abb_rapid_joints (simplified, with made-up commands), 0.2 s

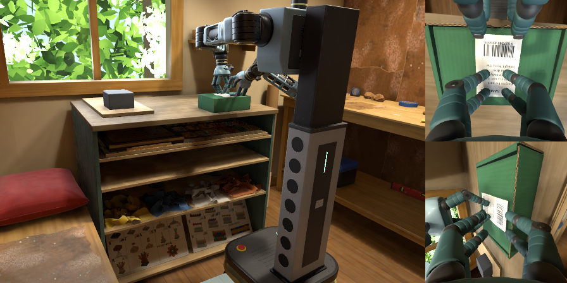R joints -3 1 -53 123 -41 -82 -137, 422 0 962, 81 1 -59, -59 1 -81, 29, tips 19 -23 131, 19 22 131, -19 23 131, -19 -22 131. L joints 83 3 -94 56 93 -87 -37, 516 -2 941, -13 0 -99, 0 100 0, 20, tips 19 18 131, 19 -18 131, -19 -18 131, -19 18 131. Torso joints 747. Base. Camera -850 997 1180, 79 -54 -29, -56 -83 4
T_ROB_R: MoveAbsJ [-3.0,1.1,-52.6,123.4,-41.3,-82.1,-136.5], v10, fine, tool0;
T_ROB_R: g_MoveTo 29.0;
T_ROB_R: Set_thumb [18.7,-22.7,130.8];
T_ROB_R: Set_index [18.6,22.4,131.0];
T_ROB_R: Set_middle [-18.6,23.4,130.9];
T_ROB_R: Set_ring [-18.6,-22.5,131.0];
T_ROB_L: MoveAbsJ [83.2,3.2,-94.2,56.2,93.0,-86.9,-36.9], v10, fine, tool0;
T_ROB_L: g_MoveTo 20.3;
T_ROB_L: Set_thumb [18.6,18.3,131.1];
T_ROB_L: Set_index [18.6,-18.2,131.4];
T_ROB_L: Set_middle [-18.6,-18.2,130.9];
T_ROB_L: Set_ring [-18.6,17.7,131.0];
Set_torso [747.0];
Set_base [0.0,0.0,0.0];

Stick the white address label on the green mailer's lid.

T_ROB_R: MoveAbsJ [-4.7,2.9,-54.6,124.6,-44.2,-81.2,-134.5], v40, fine, tool0;
T_ROB_R: g_MoveTo 19.9;
T_ROB_R: Set_thumb [18.7,-18.8,130.8];
T_ROB_R: Set_index [18.6,17.5,131.0];
T_ROB_R: Set_middle [-18.6,18.5,131.0];
T_ROB_R: Set_ring [-18.6,-17.5,131.0];
T_ROB_L: MoveAbsJ [83.1,5.1,-95.0,60.6,90.9,-84.5,-34.2], v100, fine, tool0;
T_ROB_L: Set_thumb [18.6,17.6,131.5];
T_ROB_L: Set_index [18.6,-18.1,131.5];
T_ROB_L: Set_middle [-18.6,-19.8,131.2];
T_ROB_L: Set_ring [-18.6,17.4,131.6];
